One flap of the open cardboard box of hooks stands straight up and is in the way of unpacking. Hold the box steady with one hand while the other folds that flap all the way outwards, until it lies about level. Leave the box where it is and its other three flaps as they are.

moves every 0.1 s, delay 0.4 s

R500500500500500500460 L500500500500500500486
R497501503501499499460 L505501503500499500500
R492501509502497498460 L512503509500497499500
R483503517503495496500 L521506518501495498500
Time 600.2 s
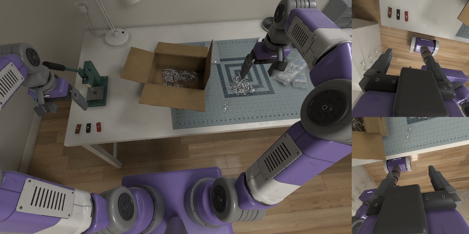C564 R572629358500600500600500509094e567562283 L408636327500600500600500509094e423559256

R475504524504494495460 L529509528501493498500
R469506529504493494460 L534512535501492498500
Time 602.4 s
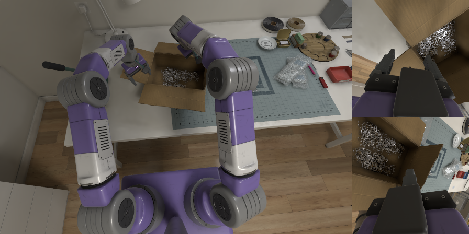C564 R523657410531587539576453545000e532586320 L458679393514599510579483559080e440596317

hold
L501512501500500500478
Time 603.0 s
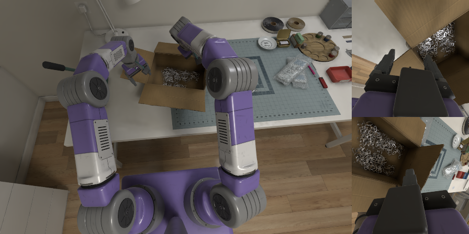C564 R523657410531587539576453545000e532586320 L458680394514598511579482559080e440596317

L504532504
L503522503
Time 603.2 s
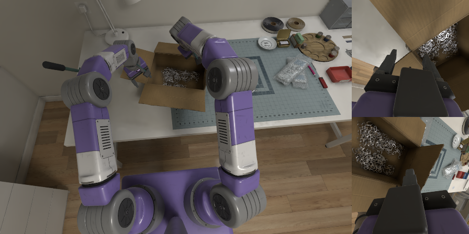C564 R523657410531587539576453545000e532586320 L459689395514598510579482559058e441602320

L502514501
L501506501
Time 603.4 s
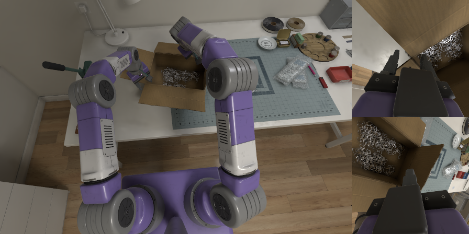C564 R523657410531587539576453545000e532586320 L459696395514598510579483559058e441605321

L500502500
hold
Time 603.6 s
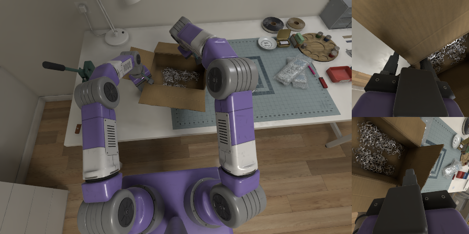C564 R523657410531587539576453545000e532586320 L460703396514598510579483558058e443611324

hold
R501503501 L500500500500500500497
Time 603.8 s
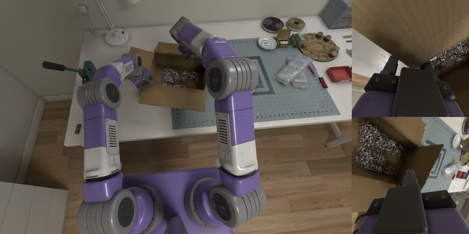C564 R523657410531587539576453545000e532586320 L461704396514598510579483558058e443612324

R503505502
R504507503
R505508503
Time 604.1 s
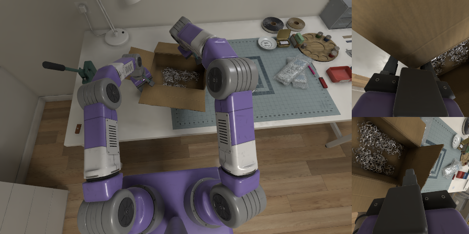C564 R523657410531587539576453545000e532586320 L461705396514598510579482558058e443612324

R506510503 L500500500500500500497
R507510504
